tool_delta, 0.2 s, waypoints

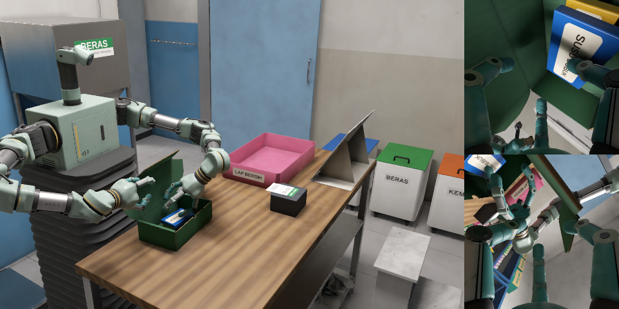R -280 598 1176, 41 20 89, -23 -92 31, 49, tips 0 -32 147, 28 26 147, -26 9 145. L -215 724 1271, -70 71 -6, 71 70 6, 78, tips 0 46 145, 41 -24 147, -41 -24 147. Base. Camera 1664, 0 38 93, 100 -1 0

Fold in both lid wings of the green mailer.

R498504461509503492504t500497500i501492500m496507501 L500508507500500499519t500527500i500500500m500500500 B500500500
